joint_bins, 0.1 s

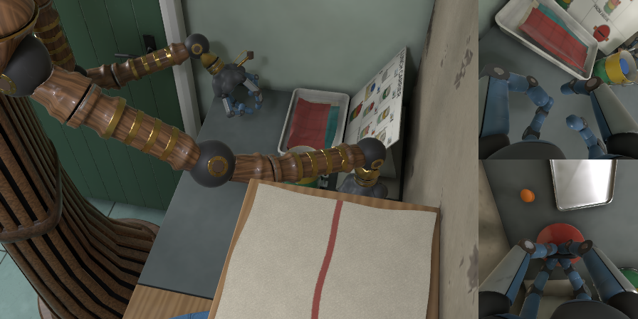R joints 28 50 -52 40 38 -79 -100, 818 -380 854, 0 0 -100, -24 97 0, 12, tips 0 -16 176, 14 -2 176, -2 15 176, -16 2 177. L joints -30 -5 27 107 27 -68 138, 651 114 906, 52 -42 -74, 53 -52 67, 28, tips 0 20 172, 34 0 132, 0 -27 179, -34 0 132. Torso joints 541. Base. Camera 323 -1169 2155, 13 65 -75, 96 -27 -6

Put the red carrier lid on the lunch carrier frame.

130 128 128 133 127 125 129 0 128 128 128 128 128 128 128 128 128 128 128 128 128 128 128 128 128 128 128 36 128 128 128 128 128 128 128 128 128 128 128 128 128 128 128 128
